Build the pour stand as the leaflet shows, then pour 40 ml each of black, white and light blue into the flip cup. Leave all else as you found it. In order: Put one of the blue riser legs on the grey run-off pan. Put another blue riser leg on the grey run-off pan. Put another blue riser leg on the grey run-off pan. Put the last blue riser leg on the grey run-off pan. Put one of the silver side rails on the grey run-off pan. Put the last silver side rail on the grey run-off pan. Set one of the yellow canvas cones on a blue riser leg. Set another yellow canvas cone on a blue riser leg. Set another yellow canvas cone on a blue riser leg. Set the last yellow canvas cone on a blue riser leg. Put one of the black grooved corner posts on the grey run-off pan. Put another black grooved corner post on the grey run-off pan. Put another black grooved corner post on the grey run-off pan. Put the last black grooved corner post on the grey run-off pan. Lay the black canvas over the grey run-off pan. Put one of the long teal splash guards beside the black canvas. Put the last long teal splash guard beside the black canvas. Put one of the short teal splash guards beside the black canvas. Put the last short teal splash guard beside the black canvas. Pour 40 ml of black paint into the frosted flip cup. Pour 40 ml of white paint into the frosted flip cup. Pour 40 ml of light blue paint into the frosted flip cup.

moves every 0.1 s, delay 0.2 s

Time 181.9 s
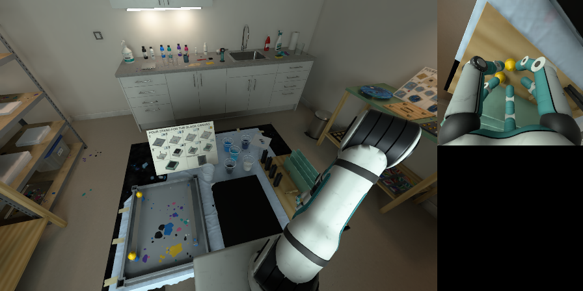C544 R612710349499600500505500600044t500470647i528490647m518524647r482524647l472491647e582556316

R499500499
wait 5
R498499499
hold
hold
hold
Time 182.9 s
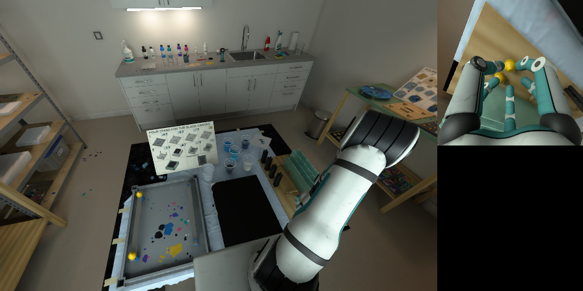C544 R612711349499600500505500600044t500470647i528490647m518524647r482524647l472491647e582557316

R499513499
R498526499500499499500
R498528499
R500520500
R500511499
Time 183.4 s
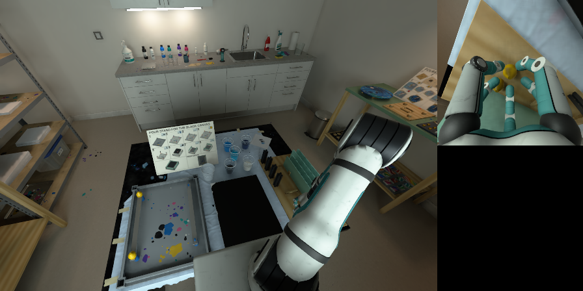C544 R611718349500600500504500600044t500470647i528490647m518524647r482524647l472491647e584561319

hold
Rt500502500i498501500m499499500r501499500l501501500
Rt500506500i495502500m497496500r503496500l505502500
Rt500509500i492503500m495493500r505493500l508503500
Rt500511500i490503500m493491500r506491500l510503500
Rt500506500i495502500m497496500r503496500l505501500
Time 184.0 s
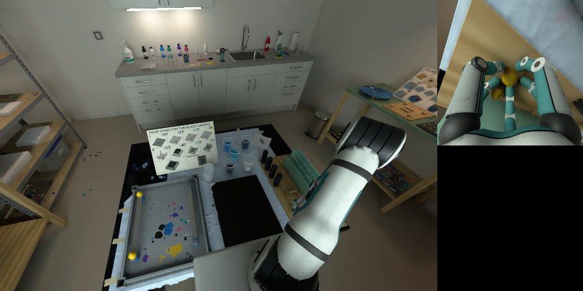C544 R612722349500600500504500600040t500472647i527491647m517523647r483523647l473491647e586565322

Rt500504500i495502500m497496500r504496500l505502500
Rt500504497i494502497m497495497r504495497l506502497
Rt500510495i487504493m492489493r509488493l513504493
Rt500514492i482506489m488485489r512484489l518505489
Rt500515492i480507488m487483488r513483488l520506488
Ri480507488m487483488r513482488l520506488
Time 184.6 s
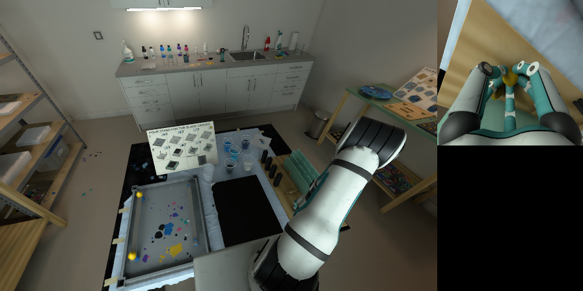C544 R612722349500600500504500600024t500481647i519494647m512516647r488517647l481494647e586565322

Rl520505488
hold
R499498499
R498485499
R493472501
R475473506
R457483511
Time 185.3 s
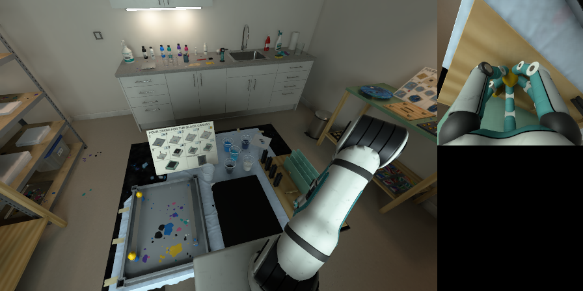C544 R611718349500600500504500600023t500482646i519494646m512516646r488516647l481494646e585563320

R447490514
R445493515
R445494515r514483487
R446494515
R446494514
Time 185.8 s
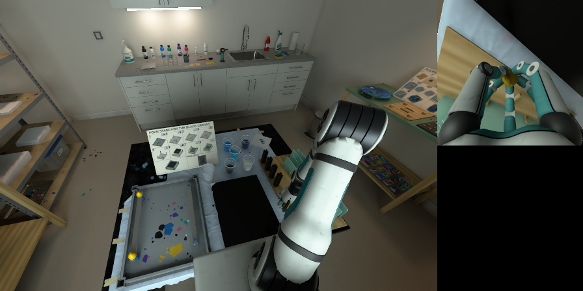C544 R587711356501600499504501600023t500482646i519494646m512516646r488516647l481494646e570554322

R445494514501500501500
R445494515
R446494515
R446494515
R446493515
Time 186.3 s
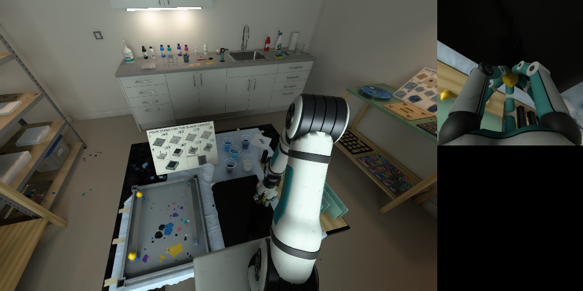C544 R559708364501600500504500600023t500482646i519494646m512516646r488516646l481494646e552551325

R446493515
R446494515
R446494515
R446494515
R446494515
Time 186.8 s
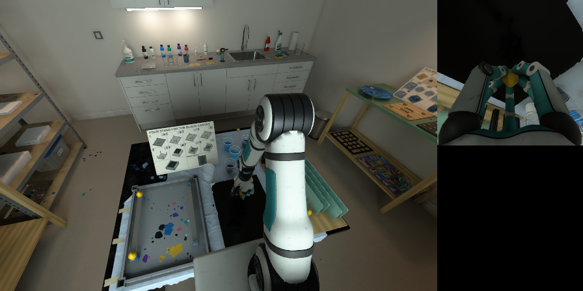C544 R530705371501600500504500600023t500482646i519494646m512516646r488516646l482494646e536551326

R446494515
R446493515
R447493515
R447493515
R447494515r514484487l520504488
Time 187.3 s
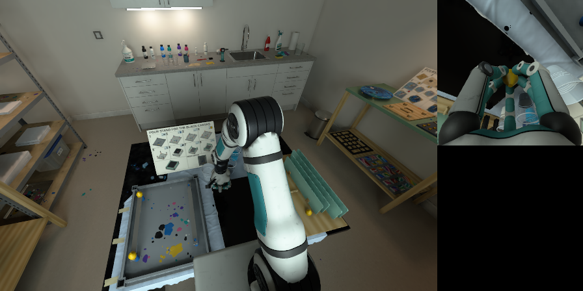C544 R501702379501600500504500600023t500482646i519494646m512516646r488516646l482494646e521554326

R447494514
R448494514
R450494514500500501500
R455496513
R470501508
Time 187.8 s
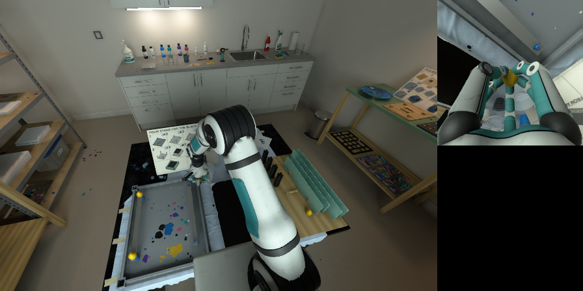C544 R475699387501600500504500600022t500482646i519494646m512516646r488516646l482494646e508560327

R486507503
R496507501
R500503500
R501501500
hold
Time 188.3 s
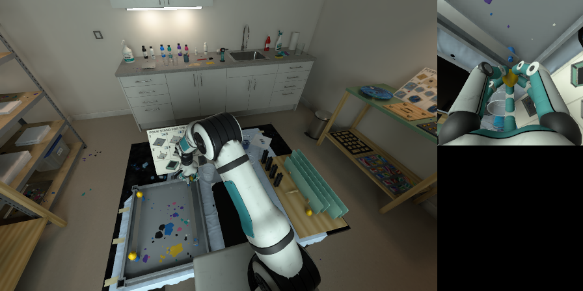C544 R461701391501600500504500600022t500482646i519494646m512516646r488516646l482494646e501567329

hold
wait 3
R503498499i480508488r514484488l520503489
hold
hold
hold
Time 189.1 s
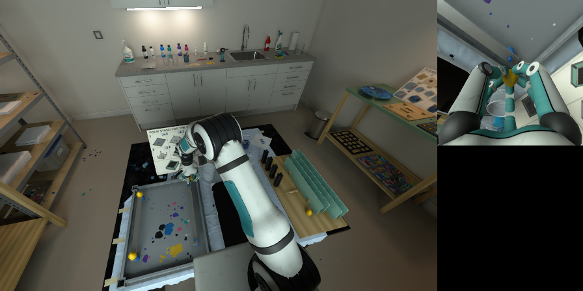C544 R461702391500600500504500600022t500482646i519494646m512516646r488516646l482494646e501567330

hold
R501499499
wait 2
R500500498
R499501497
R498502496
R498502496
R498502496
R498502496
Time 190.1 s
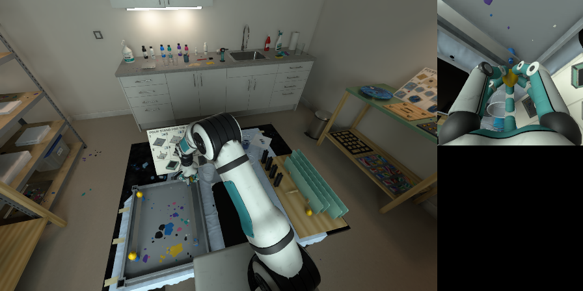C544 R461702390500600500504500600022t500482646i519494646m512516646r488516646l482494646e501567329

R498502496
R498502496
R498502495
R498502495
R498502496
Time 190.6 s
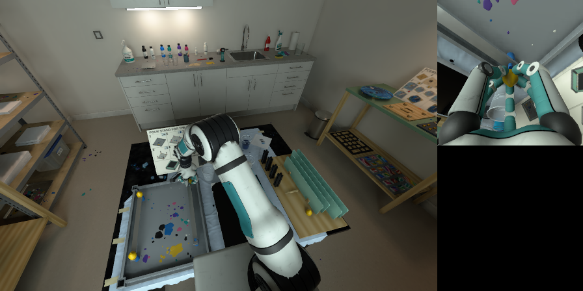C544 R459704388500600500504500600022t500482646i519494646m512516646r488516646l482494646e500568329

R498502496
R498503497
R500504498
R501504499i480508487m487482487r515485488l519504489
R501504499
